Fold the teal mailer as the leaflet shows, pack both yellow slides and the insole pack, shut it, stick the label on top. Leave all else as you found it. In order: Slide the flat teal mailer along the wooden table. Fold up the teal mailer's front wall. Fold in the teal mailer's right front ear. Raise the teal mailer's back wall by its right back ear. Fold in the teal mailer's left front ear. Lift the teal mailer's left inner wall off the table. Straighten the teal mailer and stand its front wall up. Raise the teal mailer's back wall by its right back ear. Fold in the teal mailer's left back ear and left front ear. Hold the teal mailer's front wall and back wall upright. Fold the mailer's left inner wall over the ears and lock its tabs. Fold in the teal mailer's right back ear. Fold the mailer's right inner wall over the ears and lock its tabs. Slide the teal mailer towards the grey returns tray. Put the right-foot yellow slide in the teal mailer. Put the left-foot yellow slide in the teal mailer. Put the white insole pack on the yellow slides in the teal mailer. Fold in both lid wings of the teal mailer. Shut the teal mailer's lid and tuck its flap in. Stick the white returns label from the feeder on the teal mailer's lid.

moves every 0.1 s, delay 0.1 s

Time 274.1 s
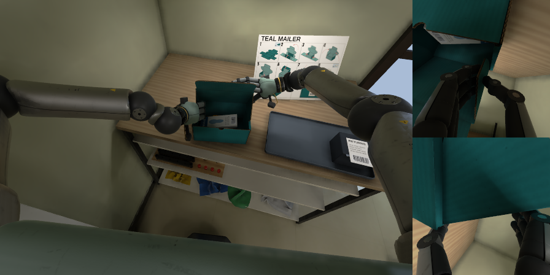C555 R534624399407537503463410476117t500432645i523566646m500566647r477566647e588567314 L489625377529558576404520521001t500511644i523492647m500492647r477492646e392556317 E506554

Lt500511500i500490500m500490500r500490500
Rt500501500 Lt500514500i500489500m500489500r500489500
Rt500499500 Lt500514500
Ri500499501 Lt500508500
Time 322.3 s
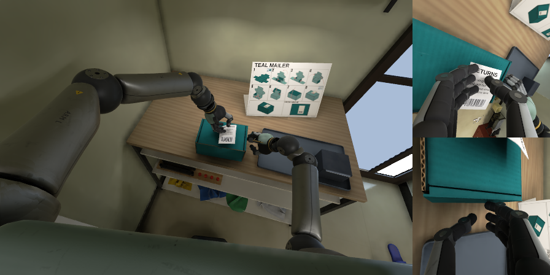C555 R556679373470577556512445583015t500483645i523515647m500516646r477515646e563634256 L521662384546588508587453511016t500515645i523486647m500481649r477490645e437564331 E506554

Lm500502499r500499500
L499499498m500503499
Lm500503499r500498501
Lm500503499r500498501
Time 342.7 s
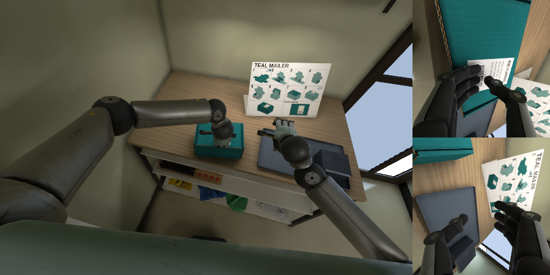C554 R573641362520565574517424562050t500465645i523533646m500533647r477533646e608620244 L518668373510588546517453586007t500515645i523491645m500491645r477490645e440580328 E506554

Li500493503r500495503
L499501500m500493503r500494503
L499497499i500492503m500493503
L499494498i500492503m500493503r500494502
L499491496
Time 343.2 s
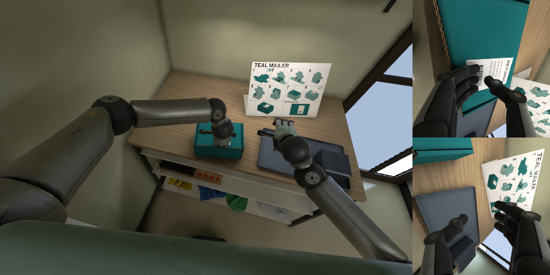C555 R573641362520565573517424563050t500465645i523533646m500533647r477533646e608620243 L517667372510588546517453587009t500515645i523488646m500488646r477488647e440580327 E506554

Lm500497501r500499500
L499496498i500502499m500502499r500502499
Li500504498m500504498r500503499
Li500505498
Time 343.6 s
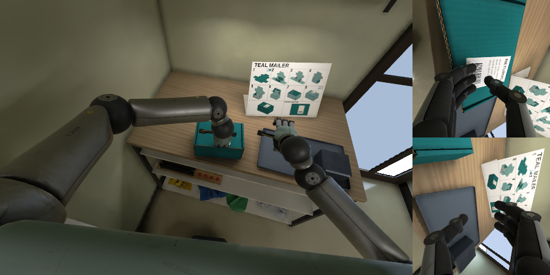C555 R573641361520565573517424562050t500465645i523533646m500533647r477533646e608620243 L517665372510588546517453586014t500515645i523482648m500483648r477484648e439579328 E506554

L498496499i500503499
L491482497e492488504
L483467495t500502500i500499500m500499500r500499499e483483505
L474464495500502500500t500506500i500495500m500495500r500495499e473481504
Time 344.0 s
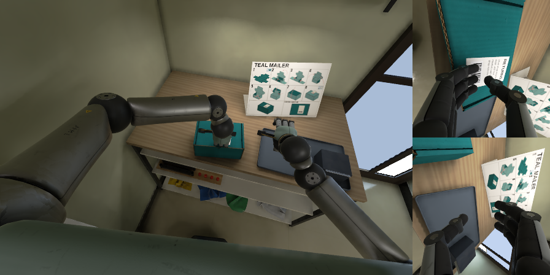C555 R573641361520565573517424563050t500465645i523533646m500533647r477533646e608620243 L516662371510588546517453586011t500515645i523487647m500486647r477486647e437577328 E506554

L468470496500505500500t500509500i500491500m500492500r500491500e466485500
L462475498500506500500t500511500i500489500m500489500r500489500e458485497
L459479499500507501500t500512500i500488500m500488500r500488500e455486494
L457479500500507500500t500512500i500488500m500488500r500488500
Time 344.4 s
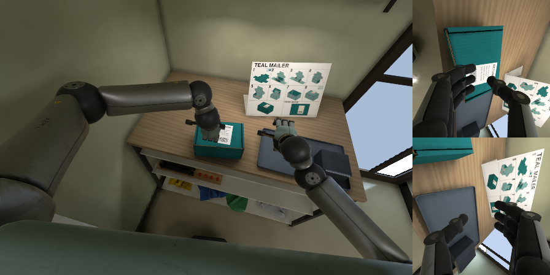C555 R573641361520565574517424562050t500465645i523533646m500533647r477533646e608620243 L504649370512588546522452585024t500522645i523480647m500480647r477479647e423570328 E506554

L458480499500507500500t500513500i500488500m500488500r500488500
L458480499500508500500t500512500i500489500m500489500r500489500
L461481499500507500500t500508500
L475487499500504500500i500496500m500496500
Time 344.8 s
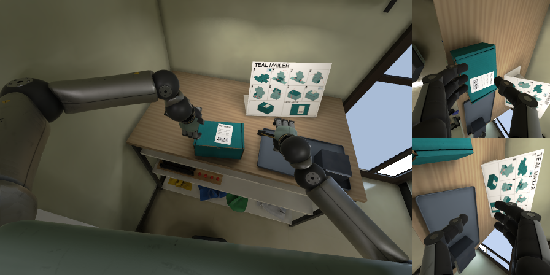C555 R573641361520565573517424562050t500465645i523533646m500533647r477533646e608620243 L486640370517588544531452582051t500535645i523466647m500466647r477466646e402564322 E506554

hold
hold
hold
hold
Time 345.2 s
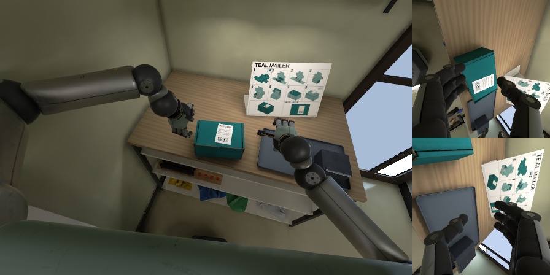C555 R573641361520565573517424562050t500465645i523533646m500533647r477533646e608620243 L480637370519588544534452581059t500539645i523462647m500462647r477462646e396563319 E506554

hold
hold
L499500498
hold
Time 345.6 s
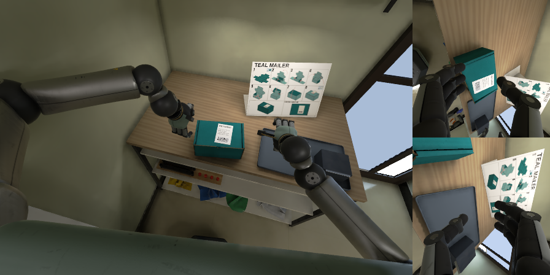C555 R573641361520565573517424562050t500465645i523533646m500533647r477533646e608620243 L480637370519588544534452581059t500539645i523462647m500462647r477462646e396563319 E506554

hold
L500499499
hold
hold
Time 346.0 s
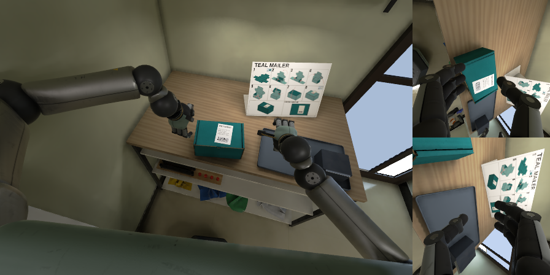C555 R573641361520565573517424563050t500465645i523533646m500533647r477533646e608620243 L480637369519588544534453581059t500539645i523462647m500462647r477462646e396563319 E506554

hold
hold
hold
hold
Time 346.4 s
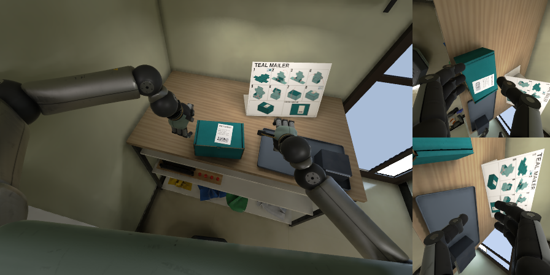C555 R573641361520565573517424562050t500465645i523533646m500533647r477533646e608620243 L480637369519588544534452581059t500539645i523462647m500462647r477462646e396563319 E506554

done
